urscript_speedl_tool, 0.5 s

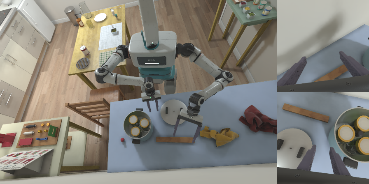R -71 987 368, 2 93 -37, -100 -1 -9, 44. L 113 940 154, -32 64 -69, -91 -1 42, 108. Base. Camera 1161, -17 87 47, 98 19 0

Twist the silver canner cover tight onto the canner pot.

speedl(in_tool([-0.089, -0.146, 0.120, -0.14, 0.42, 0.25]), a=5) # right
rq_move(167) # right
speedl(in_tool([0.000, 0.000, 0.000, 0.00, 0.00, 0.00]), a=5) # left
rq_move(39) # left
set_base([0.000, 0.000, 0.000])
